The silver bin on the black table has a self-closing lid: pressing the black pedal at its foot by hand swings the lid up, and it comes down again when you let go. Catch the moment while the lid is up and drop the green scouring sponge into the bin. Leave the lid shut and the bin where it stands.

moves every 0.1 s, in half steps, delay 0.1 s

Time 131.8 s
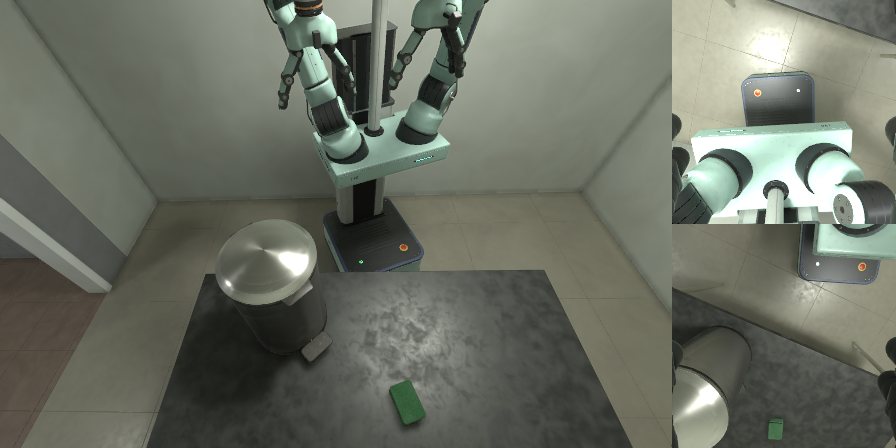C550 R484593439500600500594500534152t500408677i515590678m485590678e457552518 L554589448500600500406500466152t500592677i515409678m485409678e598549520

hold
R500504500 L500504500
R500512500e500512500 L500512500e500512500
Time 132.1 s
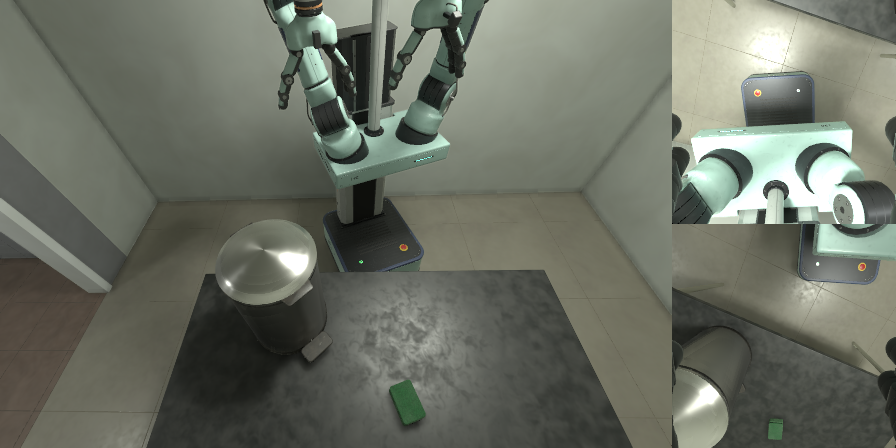C550 R484593439500600500594500534152t500408677i515590678m485590678e457552518 L554589448500600500406500466152t500592677i515409678m485409678e598549520

R500524500e500528500 L500526500e500528500
R500538500e500540500 L500538500e500540500
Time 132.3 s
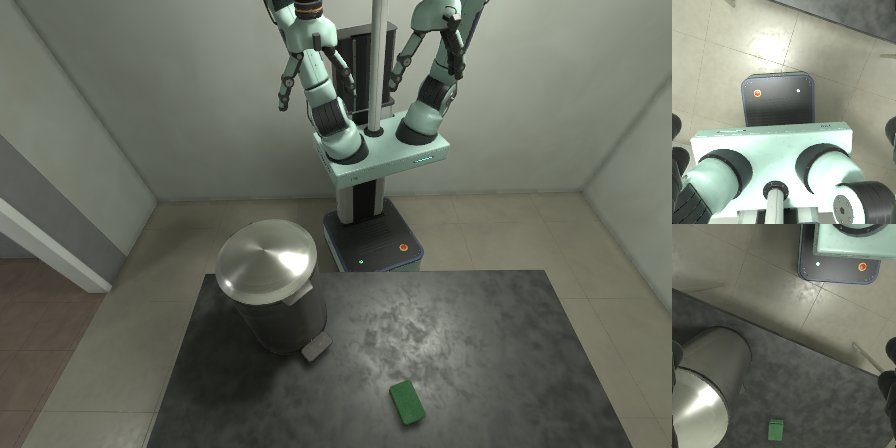C550 R484594439500600500594500534152t500408677i515590678m485590678e457553518 L554590448500600500406500466152t500592677i515409678m485409678e598550520

R500548500e500542502 L500548500e502542502
R500554500e500542504 L500552500e504542502
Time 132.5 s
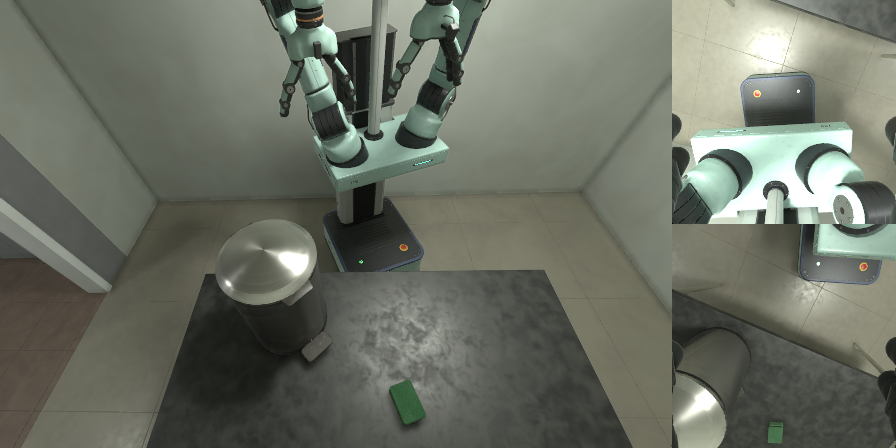C550 R484598439500600500594500534152t500408677i515590678m485590678e457557518 L554594448500600500406500466152t500592677i515409678m485409678e598554520

R500548500e500542502 L502548500e502542502
R500542500e500542500 L502542500e500542502
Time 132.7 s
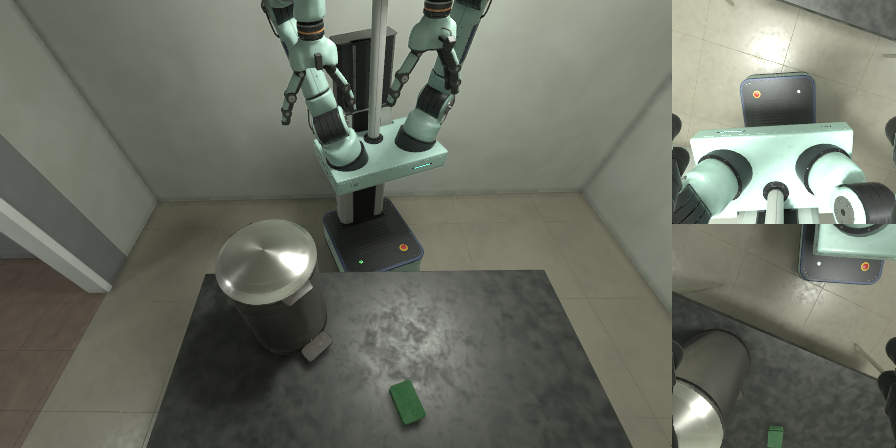C550 R484606439500600500594500534152t500408677i515590678m485590678e457562519 L554601448500600500406500466152t500592677i515409678m485409678e598559520

R500540500e500542500 L500540500e500542500
R500542500e500542500 L500540500e500542500
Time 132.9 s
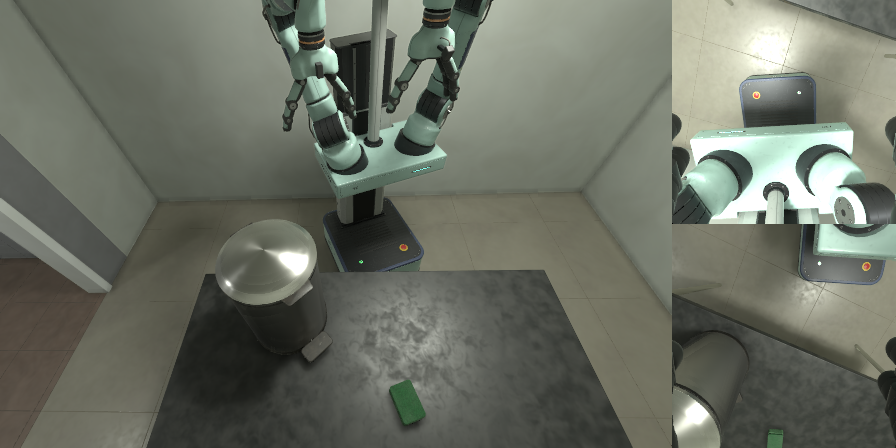C550 R484610438500600500594500534152t500408677i515590678m485590678e457566519 L554606448500600500406500466152t500592677i515409678m485409678e598563520

R500542500e500542500 L500542500e500542500
R500542500e500542500 L500542500e500542500
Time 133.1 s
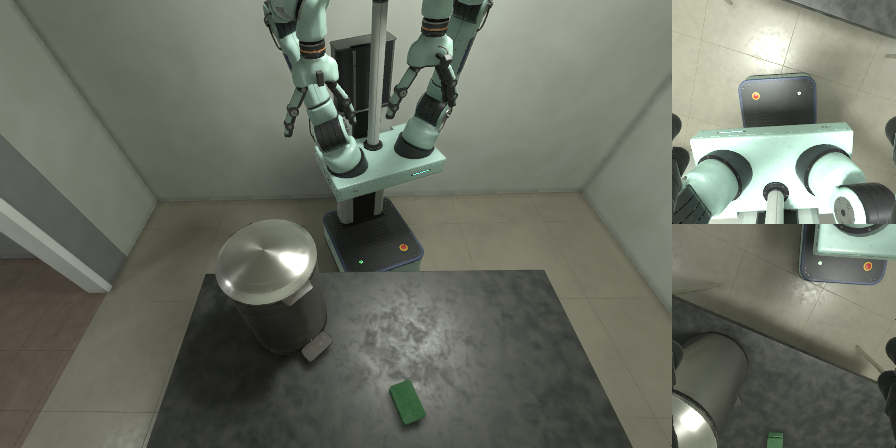C550 R484615438500600500594500534152t500408677i515590678m485590678e457571519 L554610448500600500406500466152t500592677i515409678m485409678e598568520

R500540500e500542500 L500540502e500542500
R500538500e500542498 L500540502e500542500
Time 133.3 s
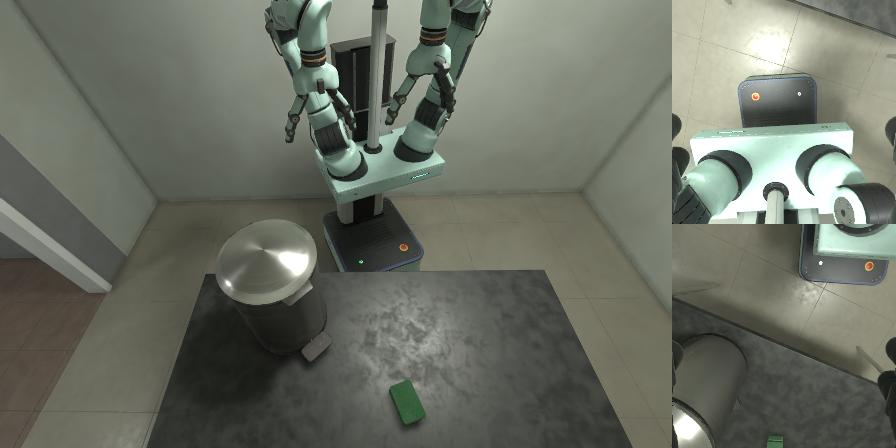C550 R484619438500600500594500534152t500408677i515590678m485590678e457575519 L554615448500600500406500466152t500592677i515409678m485409678e598572520

R500538500e500542498 L500540500e500542500
R500542500e500542500 L500540500e500542500
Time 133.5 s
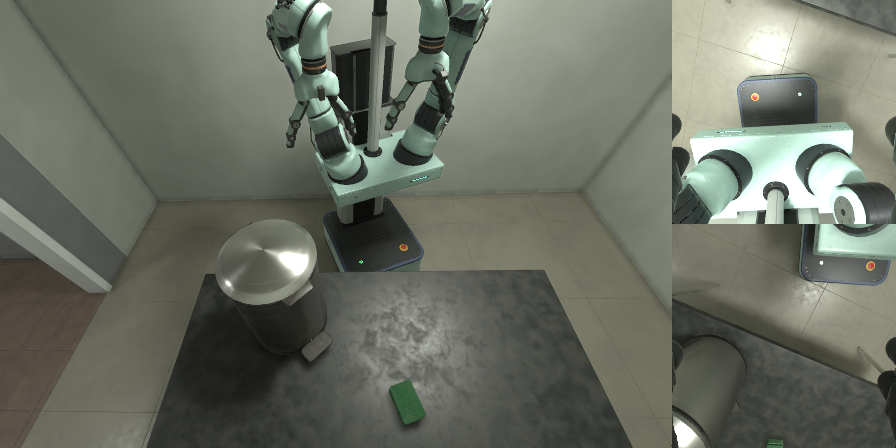C550 R484623438500600500594500534152t500408677i515590678m485590678e457580519 L554619449500600500406500466152t500592677i515409678m485409678e598577520

R500542500e500542500 L500540500e500542500
R500538500e500542500 L500538500e498542498
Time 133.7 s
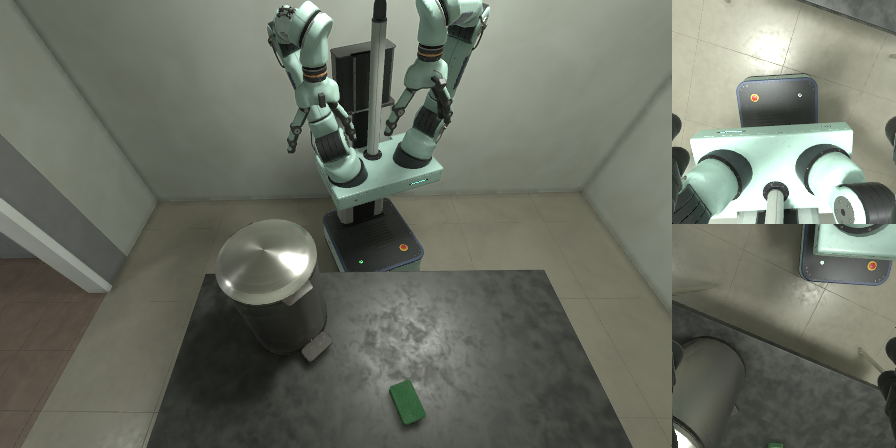C550 R484628438500600500594500534152t500408677i515590678m485590678e457584519 L554624448500600500406500466152t500592677i515409678m485409678e598581520

R502528500e500542496 L500530500e496542496
R502518500e500528496 L500518500e496528498
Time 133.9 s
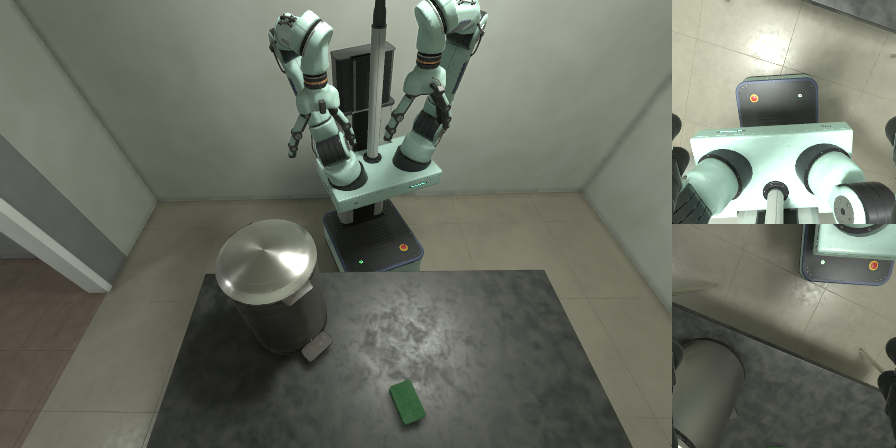C550 R484631438500600500594500534152t500408677i515590678m485590678e457589519 L554627448500600500406500466152t500592677i515409678m485409678e598586520

R500506500 L500506500
hold
